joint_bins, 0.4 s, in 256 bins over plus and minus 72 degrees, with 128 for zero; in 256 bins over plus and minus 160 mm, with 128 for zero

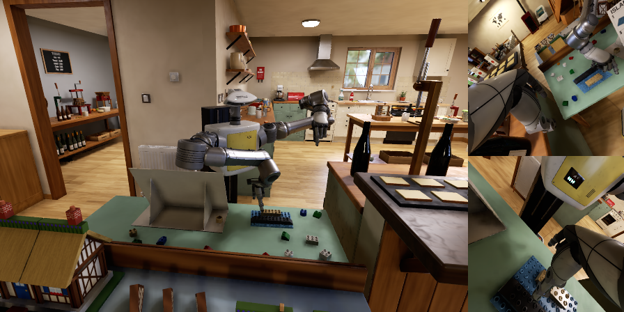R joints 87 61 -84 132 129 -65 -77, 386 -120 66, 0 0 -100, -89 46 0, 73, tips 9 -10 133, 16 112 134, 6 47 81, -11 43 71. L joints 74 83 -27 137 107 -78 35, 462 200 340, 0 0 -100, -71 71 0, 34, tips 13 -16 134, 16 -85 135, 7 -47 80, -11 -44 71. Torso joints 552. Base. Camera 1141 -847 637, -75 58 -30, 61 79 0

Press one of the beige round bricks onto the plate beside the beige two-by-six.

129 132 124 125 135 125 132 131 129 138 128 128 116 129 128 128 128 128 128 128 128 128 128 128 128 128 128 84 128 128 128 128 128 128 128 128 128 128 128 128 127 128 128 128
